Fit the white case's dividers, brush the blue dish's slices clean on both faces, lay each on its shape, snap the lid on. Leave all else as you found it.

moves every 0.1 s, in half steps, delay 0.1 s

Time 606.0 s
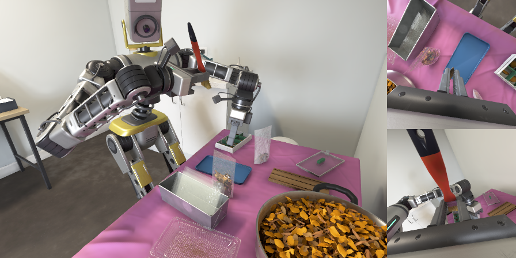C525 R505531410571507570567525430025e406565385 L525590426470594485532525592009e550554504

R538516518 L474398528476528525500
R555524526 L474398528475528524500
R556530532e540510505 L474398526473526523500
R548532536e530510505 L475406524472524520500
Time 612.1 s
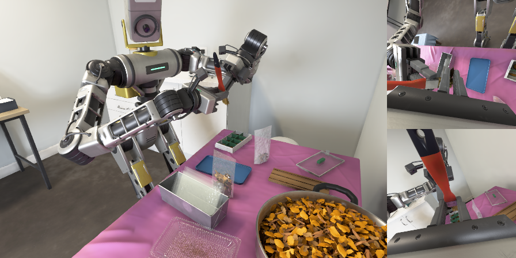C525 R520550427571507570567525430025e415575389 L517556435442576472546560566009e554552512

R499498497
R504510508
R501502503
R496490492
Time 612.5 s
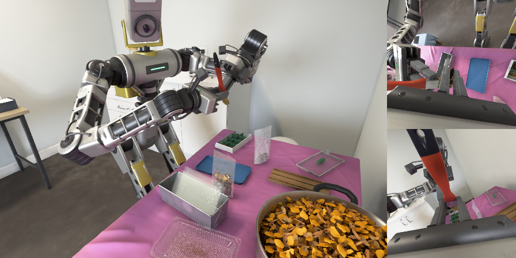C525 R520550426571507570567525430025e415575389 L517556435442576472546560566009e554552512

R499498497e499492494
R504510508
R501502503
R496490492
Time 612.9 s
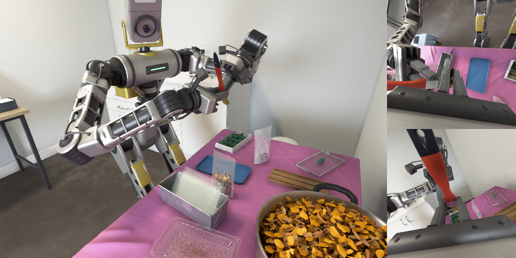C525 R520550426571507570567525430025e415574389 L517556435442576472546560566009e554552512

R498496496
R504508508
R502504504
R496492492
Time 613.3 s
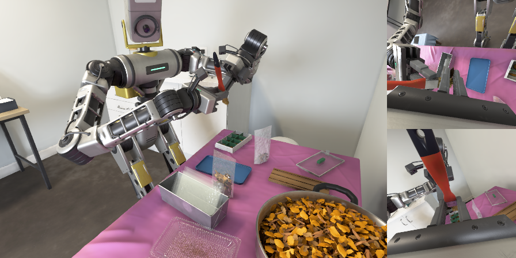C525 R520549427571507570567525430025e415574389 L517556435442576471546560566009e554552512

R498498496
R504508508
R502502504
R496492492
